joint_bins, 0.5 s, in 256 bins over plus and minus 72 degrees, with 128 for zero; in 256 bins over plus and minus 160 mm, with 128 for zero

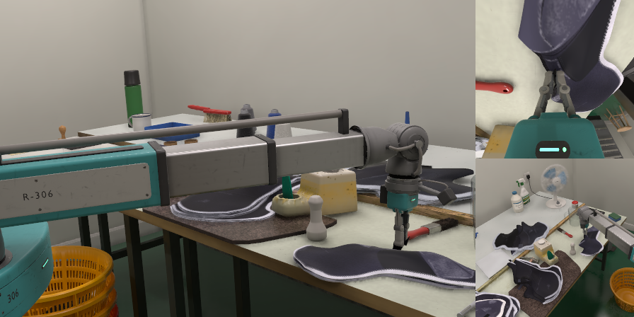R joints -21 174 158 -3 -94 -122, 796 281 42, -5 -8 -100, -59 -80 9, 3. Torso joints 487. Camera 583 -890 483, -8 97 -22, 100 7 -6

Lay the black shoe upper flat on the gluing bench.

127 135 135 128 128 129 1 128
